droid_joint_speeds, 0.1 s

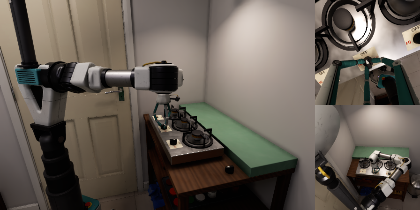R joints 57 94 -63 108 -90 80 36, 377 -468 882, 1 1 -100, -93 36 0, 22, tips 0 -16 198, 17 11 199, -15 6 198. Torso joints 331. Base. Camera -526 -797 1335, 88 36 -32, 37 -93 -3

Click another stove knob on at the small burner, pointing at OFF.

[-0.05, -0.03, -0.04, -0.04, -0.03, -0.09, -0.02, 0.96, 0.000, 0.020, -0.007, -0.025, -0.015, -0.011, 0.025, -0.015, -0.011, -0.001, 0.000, 0.000, 0.00]
